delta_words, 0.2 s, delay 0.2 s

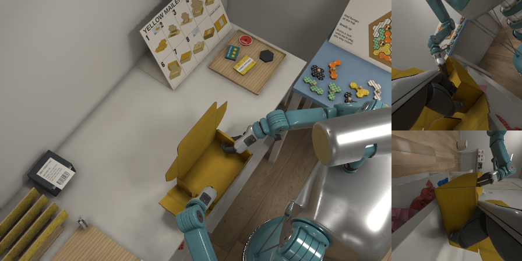R 140 1536 760, -60 70 39, -57 -3 -82, 7, tips 15 37 123, 21 59 125, 4 59 124. L 44 1515 530, -16 94 29, -61 13 -78, 0, tips 15 -37 124, 22 -52 126, 4 -52 126. Base. Camera 2365, 1 88 47, 100 -1 0

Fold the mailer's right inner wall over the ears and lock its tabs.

R down 4 away 2 tipaway 1 tipleft 1 open 15t500491500i500508500m500508500 L left 1 down 1 tipaway 0 open 15t500509499i500487500m500488499 B500500500
